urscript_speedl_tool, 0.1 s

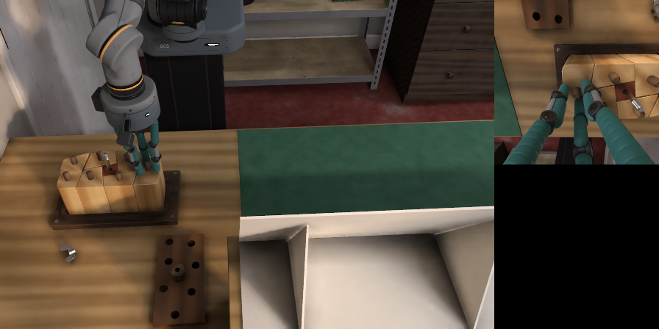R -212 741 704, 2 100 1, -71 3 -70, 24. Base. Camera 1718, 0 73 69, 100 1 0

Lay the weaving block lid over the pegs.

speedl(in_tool([0.026, 0.015, -0.068, -0.09, 0.03, -0.09]), a=5)
rq_move(207)
set_base([0.000, 0.000, 0.00])
